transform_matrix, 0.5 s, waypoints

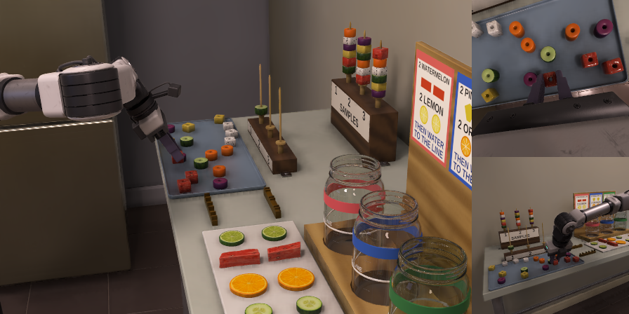R 612 184 43, 49 11 -86, 23 -97 0, 23. Base. Camera 839 -1265 643, -6 92 -39, 100 5 -4
matrix: 0.843 0.226 0.489 0.612 0.196 -0.974 0.113 0.184 0.502 0.001 -0.865 0.043; gripper: 0.023
base: 0.000 0.000 0.000

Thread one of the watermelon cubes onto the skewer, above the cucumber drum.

matrix: 0.839 0.225 0.495 0.660 0.198 -0.974 0.107 0.245 0.506 0.008 -0.862 0.124; gripper: 0.021
